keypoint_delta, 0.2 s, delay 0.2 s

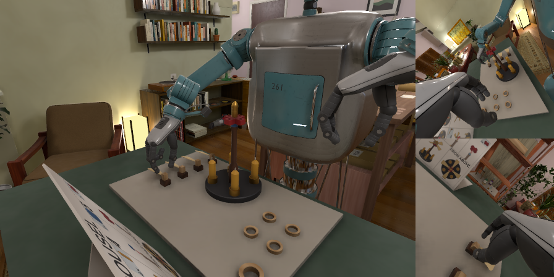R -127 313 610, 2 100 -3, -73 0 -68, 17, tips 15 24 124, 15 69 125, 6 44 75. L 240 148 386, 0 100 0, 92 0 -38, 36, tips 15 -21 124, 24 -72 125, 7 -72 125. Base. Camera 382, -1 36 93, 100 2 0

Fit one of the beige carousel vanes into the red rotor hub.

R500514500497500497503500503t500501500i499500500m500500500 L500500500504499499495499502t500500501i500500500m500500500
